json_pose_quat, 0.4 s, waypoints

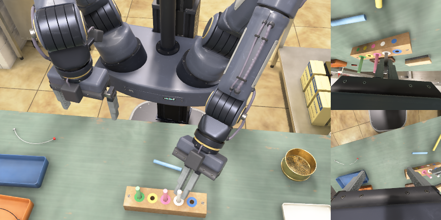R 441 -59 202, 0 0 -100, 0 100 0, 110. L 527 181 70, 66 -25 -71, 36 93 0, 9. Camera 783 215 728, -58 -16 -80, -26 97 -1
{"right": {"position": [0.441, -0.059, 0.202], "rotation": [0.001, 0.000, -1.000, 0.000], "gripper": 0.110}, "left": {"position": [0.527, 0.181, 0.070], "rotation": [0.373, 0.166, 0.910, -0.070], "gripper": 0.009}}

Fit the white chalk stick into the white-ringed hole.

{"left": {"position": [0.526, 0.181, 0.069], "rotation": [0.376, 0.167, 0.909, -0.068], "gripper": 0.000}}
